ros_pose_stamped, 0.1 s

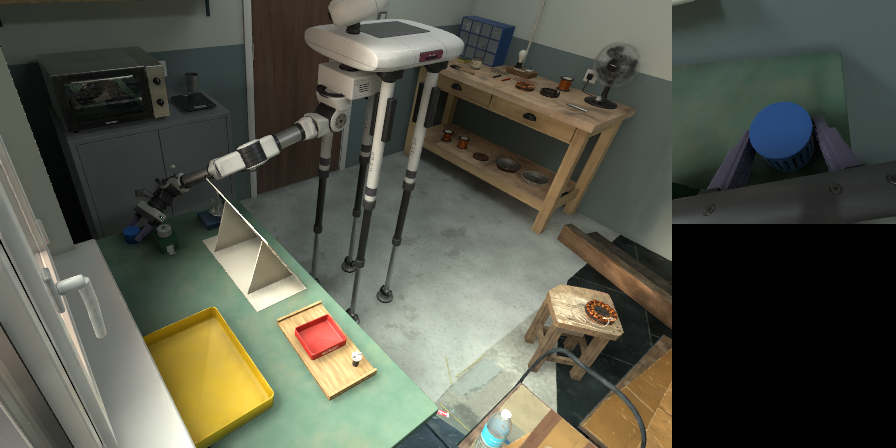R 1002 -191 25, 82 19 -53, 22 -97 -1, 61. Base. Camera 1295 1165 1039, -56 -57 -59, -75 65 9
pose: {position: {x: 1.0017, y: -0.1910, z: 0.0246}, orientation: {x: -0.870, y: -0.097, z: -0.479, w: 0.058}}
gripper: {position: 0.0611}
base: {forward: 0.0000, left: 0.0000, turn_left: 0.000}

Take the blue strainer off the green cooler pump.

pose: {position: {x: 1.0019, y: -0.1910, z: 0.0240}, orientation: {x: -0.870, y: -0.098, z: -0.479, w: 0.058}}
gripper: {position: 0.0723}
base: {forward: -0.0001, left: 0.0001, turn_left: 0.000}
